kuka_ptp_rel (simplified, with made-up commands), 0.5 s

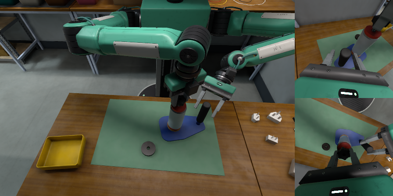R joints 109 13 -87 82 -73 100 -139, 584 16 202, -1 -1 -100, -50 86 0, 37. L joints 114 54 -113 133 47 -45 -110, 562 123 118, 68 -45 -58, -54 -84 0, 60. Torso joints 540. Base. Camera 910 -55 621, -61 -7 -79, -8 100 -3

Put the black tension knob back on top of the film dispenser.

R: PTP_REL {A1 -0.85, A2 0.12, A3 -0.36, A4 0.52, A5 -0.66, A6 -0.71, A7 0.16}
R: GRIP(24.3)
L: PTP_REL {A1 -0.76, A2 -0.81, A3 0.00, A4 -0.90, A5 -0.69, A6 0.27, A7 0.40}
